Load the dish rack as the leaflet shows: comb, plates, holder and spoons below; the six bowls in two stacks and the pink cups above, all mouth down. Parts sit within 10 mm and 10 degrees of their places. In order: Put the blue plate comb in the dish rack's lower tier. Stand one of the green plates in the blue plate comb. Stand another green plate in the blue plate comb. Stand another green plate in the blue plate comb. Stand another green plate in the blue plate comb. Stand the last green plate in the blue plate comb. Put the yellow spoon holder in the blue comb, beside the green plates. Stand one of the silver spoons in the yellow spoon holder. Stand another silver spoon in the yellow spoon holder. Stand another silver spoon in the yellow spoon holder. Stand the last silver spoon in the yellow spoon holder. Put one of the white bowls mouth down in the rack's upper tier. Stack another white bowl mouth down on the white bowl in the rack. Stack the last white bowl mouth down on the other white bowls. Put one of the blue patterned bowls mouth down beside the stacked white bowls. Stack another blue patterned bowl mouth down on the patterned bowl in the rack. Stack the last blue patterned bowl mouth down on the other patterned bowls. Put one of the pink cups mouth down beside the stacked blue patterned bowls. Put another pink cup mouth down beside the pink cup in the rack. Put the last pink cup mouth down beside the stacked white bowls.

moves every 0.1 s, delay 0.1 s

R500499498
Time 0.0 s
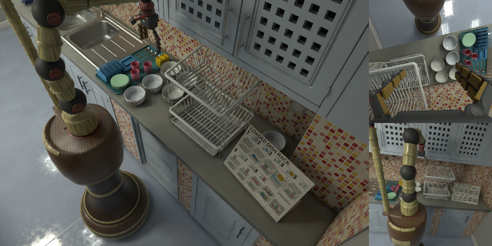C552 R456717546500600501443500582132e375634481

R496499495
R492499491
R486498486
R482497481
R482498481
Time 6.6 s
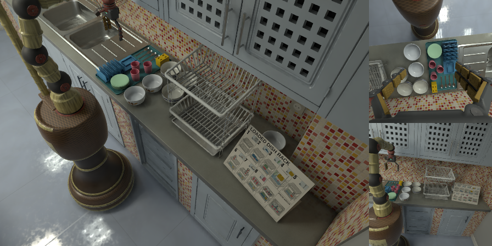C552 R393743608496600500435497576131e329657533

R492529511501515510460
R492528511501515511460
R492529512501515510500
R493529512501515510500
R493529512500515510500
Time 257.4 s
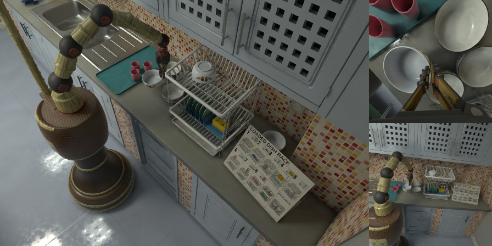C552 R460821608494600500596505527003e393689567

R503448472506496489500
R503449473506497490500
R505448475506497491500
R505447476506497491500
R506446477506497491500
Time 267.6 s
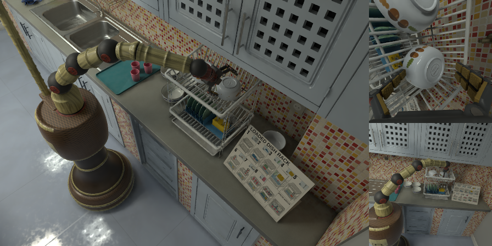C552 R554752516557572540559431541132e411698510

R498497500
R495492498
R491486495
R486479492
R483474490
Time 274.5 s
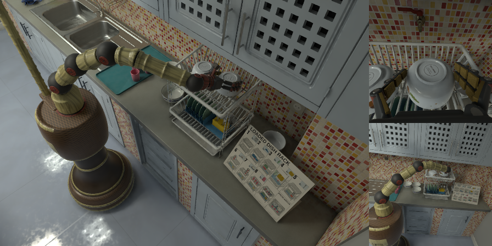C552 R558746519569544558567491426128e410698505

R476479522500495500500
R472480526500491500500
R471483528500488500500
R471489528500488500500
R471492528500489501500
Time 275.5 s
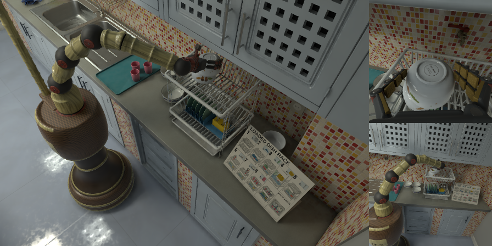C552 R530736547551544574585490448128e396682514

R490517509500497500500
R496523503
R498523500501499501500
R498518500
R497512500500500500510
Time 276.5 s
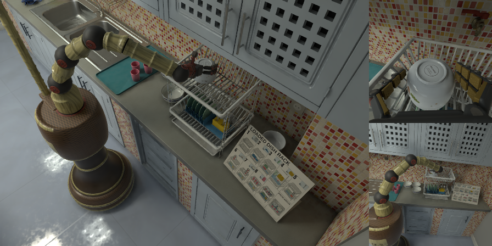C552 R527749550547544577587491452132e397684515

hold
R496488497
R493478492
R487471482
R483472476
R484475476
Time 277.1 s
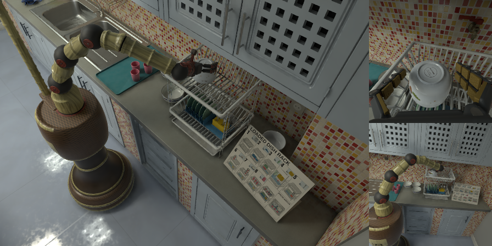C552 R525743547547544577587491452132e394681514

R487481482
R493489490
hold
hold
hold
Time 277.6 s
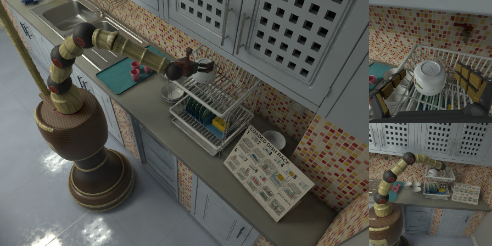C552 R520735539547544577587491452132e389678511

R488495506
R477492512
R465488520
R459486525
R457486526
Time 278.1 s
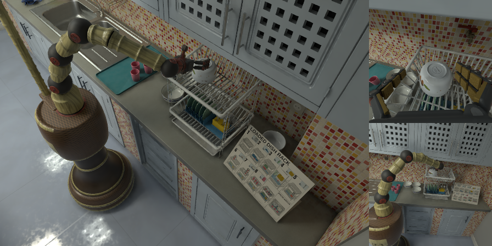C552 R512733543547543577587491451132e382673514

R457487526
R458488526
R458487526
R458486525
R459487525
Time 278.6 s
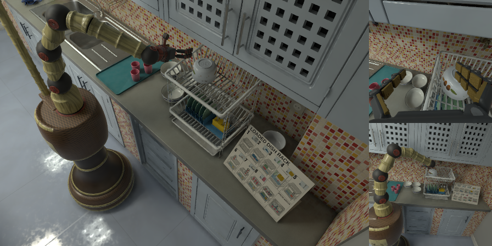C552 R490727557548543576587491451132e360663522

R465489521
R474491516
R486495508
R495498502
hold
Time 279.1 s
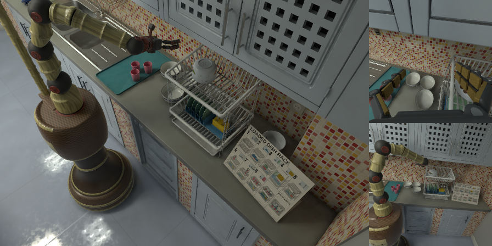C552 R475723567548543576587491451132e345659526

hold
hold
hold
hold
R497498500
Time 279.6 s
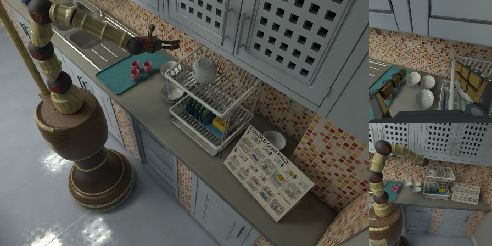C552 R475723567547544577587491452132e345659526

hold
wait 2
B500499500
B500497500
B500493500
B500489500
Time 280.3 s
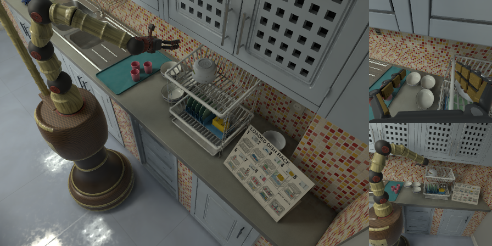C552 R475723567547544577587491452132e345659526

B500485500
B500482499
B500478499
B500474500
B500470500
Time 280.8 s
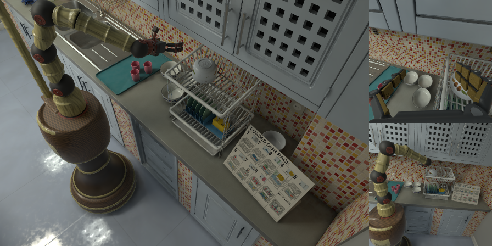C552 R481723561547544577587491451132e351659520

B500467499
B500464499
B499461499
B499458499
B500455499
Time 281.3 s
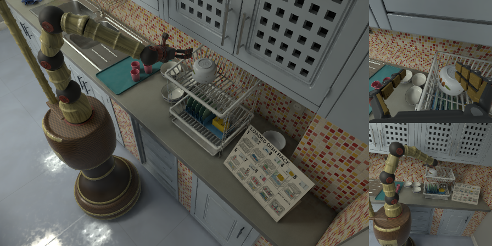C552 R494723547547544576587491451132e363659507

B500452500
B500450500
B500447499
B500445498
B499442499
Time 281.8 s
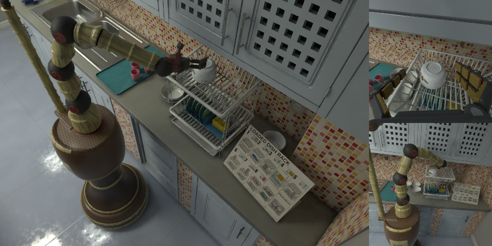C552 R510723531547544576587491451132e381659488

B499440499
B500439499
B500438499
B500436499
B499435499
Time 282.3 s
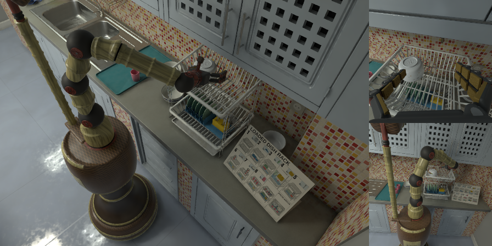C552 R534723505548544576587491451132e404659465

B499434499
B499433499
B500432499
B500432498
B500433498
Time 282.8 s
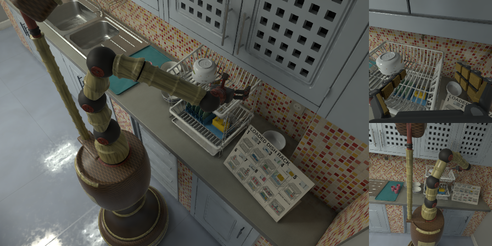C552 R558723479548544576586491450132e428659440

B500433499
B499433499
B499433499
B500434499
B500436499
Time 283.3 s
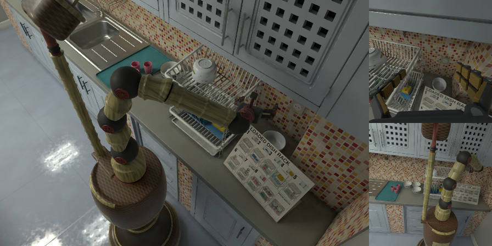C552 R583723452548544576586491450132e452659414

B499437499
B499438499
B500439499
B500441499
B500444499
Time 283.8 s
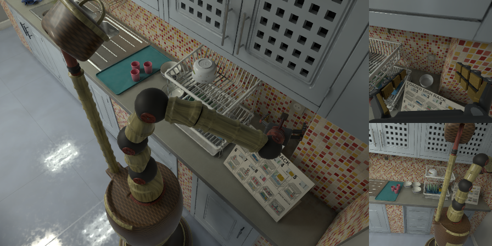C552 R606723427549544576586491450132e475659389

B500446499
B500448499
B499450499
B499453499
B500456499
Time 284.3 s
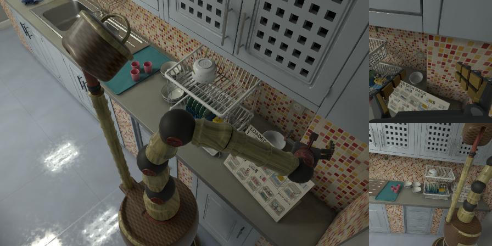C552 R626723406549544575586491449132e495659368

B500459499
B500463499
B500466500
B500469500
B500472500
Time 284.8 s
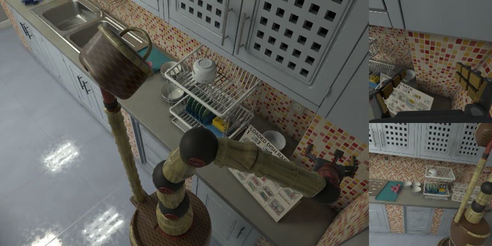C552 R640723390549544575586491449132e509659353

B500476499
B500479499
B500483500
B500487500
B500491500
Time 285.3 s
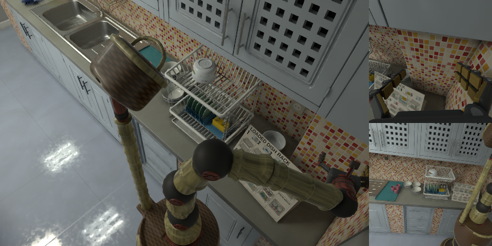C552 R649723380549544575586491449132e517659344

B500495500
hold
hold
hold
hold
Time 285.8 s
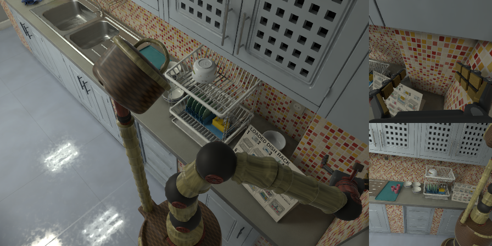C552 R650723379549544575586491449132e519659342

R493504508497497498460
R486511519494494496460
R478518531491492494460
R473522536489490492500
R470525537488489492500
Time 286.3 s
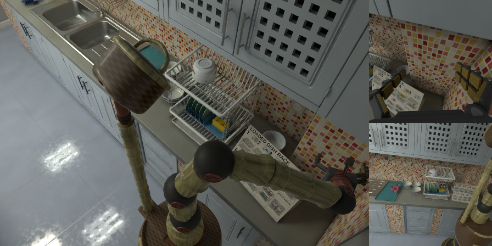C552 R646728386546547575588483456132e517658343

R470526535487488493500
R470526534487488493500
R470527533487488494500
R471527534488488495460
R474526535488487495460
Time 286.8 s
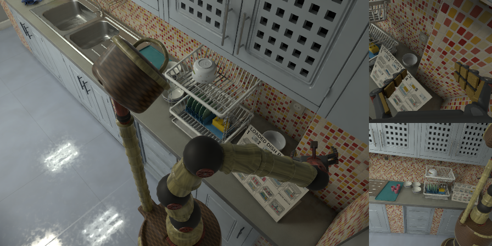C552 R631743405538558572591463482124e510659346

R478527538487487495460
R483526540487487496460
R488525542487487497460
R492526543487487497460
R497527543487488497460
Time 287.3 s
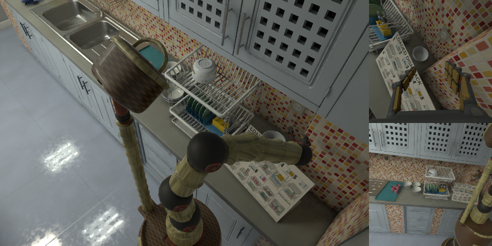C552 R621757426528572564588454513080e515659351

R500527543487488498460
R503529541487487499466
R505532539488487499500
R506535535488488499500
R505537531487488499500
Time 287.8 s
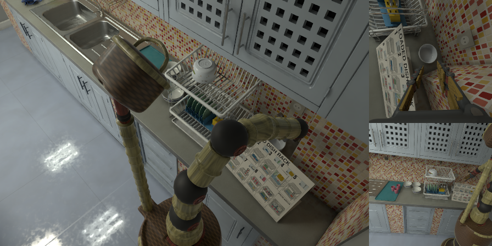C552 R621772447518584550581458541039e533664366

R504540526487487498500
R504544521487487498500
R502548515487488499500
R501550511488488499500
R499551507488488499500
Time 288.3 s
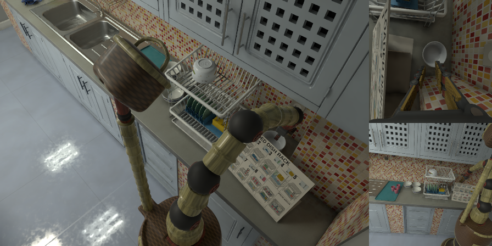C552 R624795463510595531567471568028e549677386

R498549503489489499500
R498541502491491499500
R498530500493493499500
R499514499
R499503498499499500500
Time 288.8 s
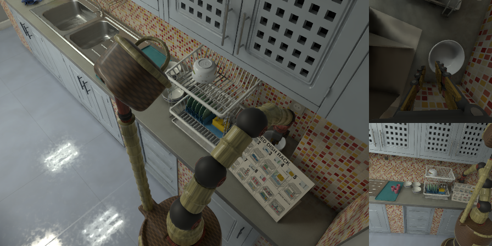C552 R624821466506599511551487585028e558691399

hold
hold
hold
hold
R501499498
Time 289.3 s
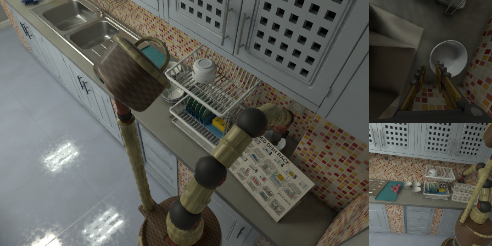C552 R624823466506599510551488585028e558692400

R502499497
R502499497
hold
hold
R499506500
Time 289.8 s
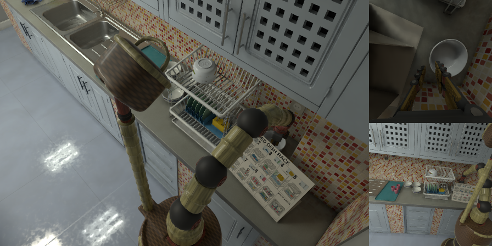C552 R624823466506599510551488585028e559692400

R499514502
R498523502
R499525503
R500525502
R501520501
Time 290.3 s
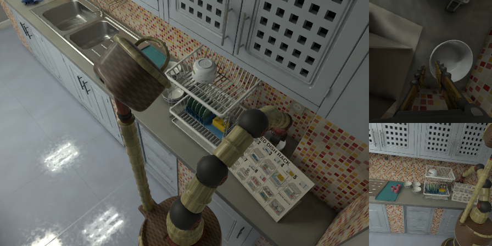C552 R624832467506599510551488585028e561697403

R500511499
hold
R500497499
R500497499501500500472
hold
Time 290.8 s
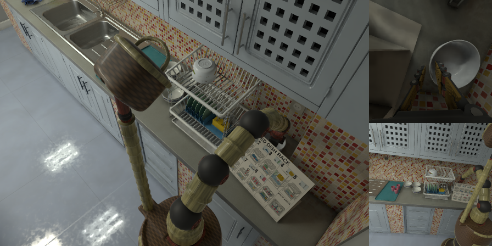C552 R624838468506599510551488585028e563701405

hold
hold
hold
hold
hold
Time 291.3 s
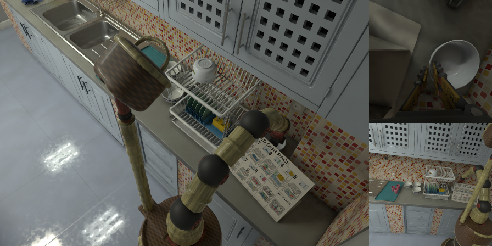C552 R624838468506599511551488585009e563701405

hold
R500498498
R500493498
R500487498
R500479499
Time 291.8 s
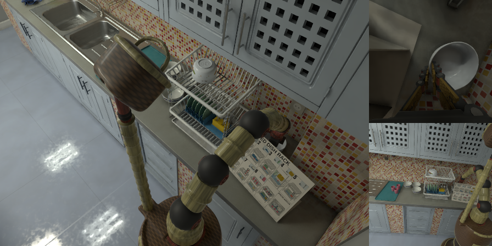C552 R624837468506599511551488585006e563700405

R500475499
R500477499
R500482499
hold
R500496499
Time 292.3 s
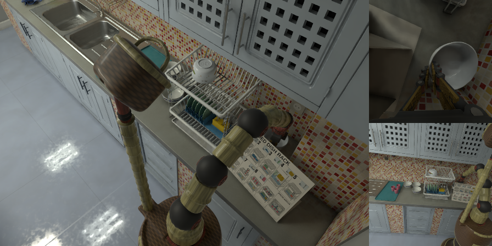C552 R624827468506599511551488585006e560695402

hold
hold
hold
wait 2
R500497498
hold
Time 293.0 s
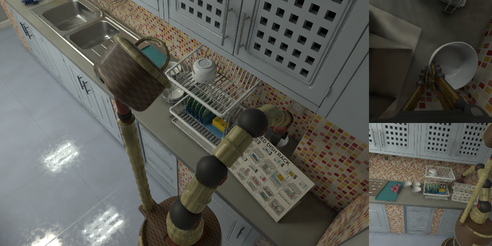C552 R624827468506599511551488585006e560695402

hold
hold
R499489500498497497500
R497479502496494494500
R495468504495491490500
R494463504493488488500
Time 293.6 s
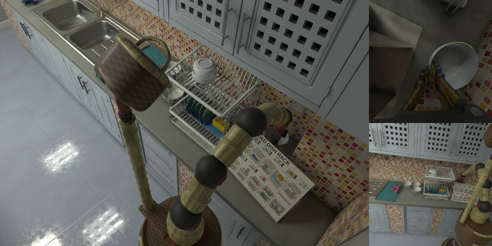C552 R624823468510599508547488588006e557693402

R494459504492487487500
R494458503492487488500
R493458501492488488500
R493458499492488487500
R492457497492488486500
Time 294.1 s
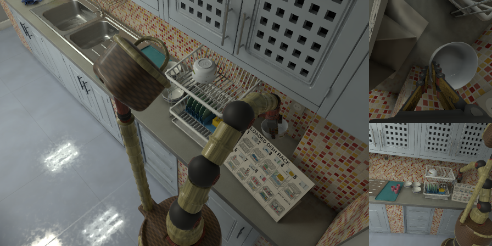C552 R620803471531595500524493597006e544682400

R491457496491489486500
R489456494491490487500
R488456492491490487500
R488455489491490486500
R486455487491490486500
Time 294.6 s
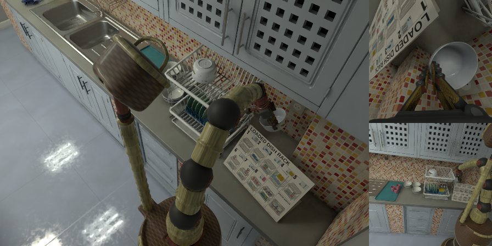C552 R615781469554584494503505600006e530673393

R484455486491490486500
R482454485490490486500
R480454484490491486500
R479453484490492486500
R476453484489492487500
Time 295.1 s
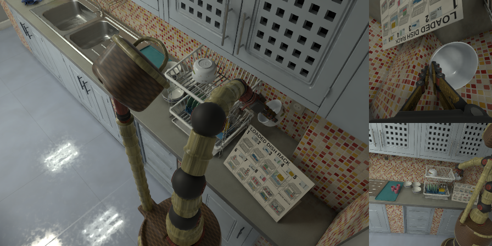C552 R606757461575566493488523596006e516665381

R474453485489491487500
R471454486489491487500
R469454488489492487500
R466456493489492487500
R464458498488491488500
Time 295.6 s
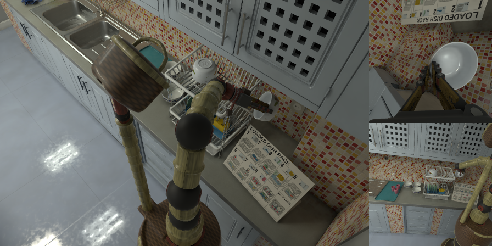C552 R592733454590544496481545587006e505659365

R461461504488490488500
R460465510488490489500
R461471518488490489500
R463478526487489490500
R467486534487489490500
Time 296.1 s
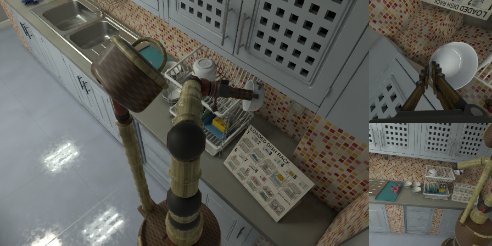C552 R571714458597524506479567571006e500658357

R471492539488488491500
R477499542488488491500
R482504543488488490500
R489509543487488490500
R494513542487488490500
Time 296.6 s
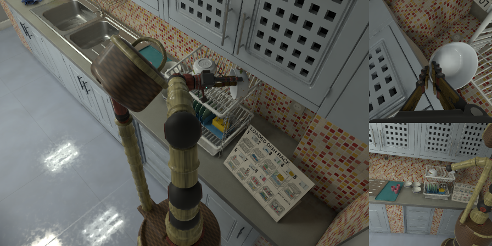C552 R557711479597510522480585549006e498660369

R499516540488488490500
R503518538488488489500
R506519536487489489500e503509532
R508520534487489489500
R510520533487489490500
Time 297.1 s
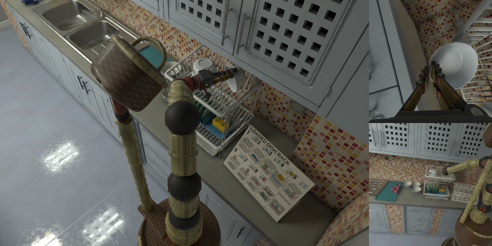C552 R556719501591498540490596525006e498665384

R512521531487489490500
R511517525490491491500
R508514517492493493500
R505507508
hold
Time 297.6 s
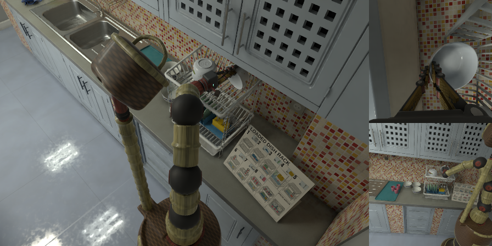C552 R560728516583493555504600507006e501669394

hold
R500498498
R500500499
R500506498499501501500
R499511497498501501500
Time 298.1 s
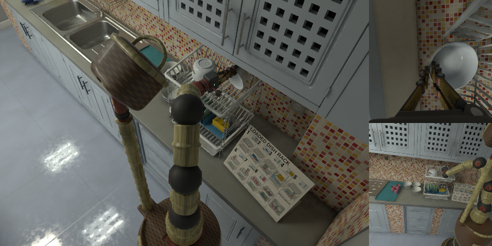C552 R561730517582493557505600504006e502670395

R499514497498500502500
R499514498498500503500
R500508498
hold
hold
